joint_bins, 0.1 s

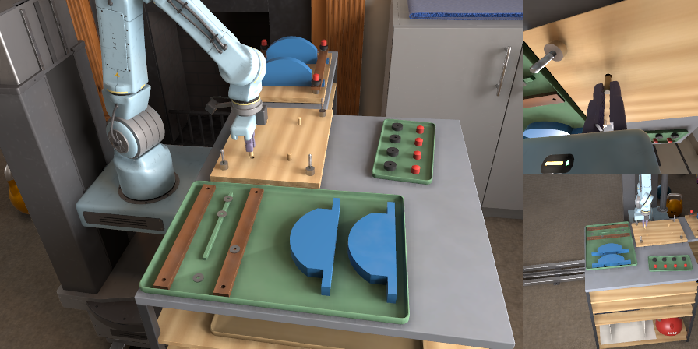R joints 20 3 14 134 -14 50 -19, 369 -34 55, 1 0 -100, -1 100 0, 8. Torso joints 240. Base. Camera 638 -971 654, -21 79 -58, 98 21 -6

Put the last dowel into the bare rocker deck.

128 129 128 128 128 126 129 2 128 128 128 128
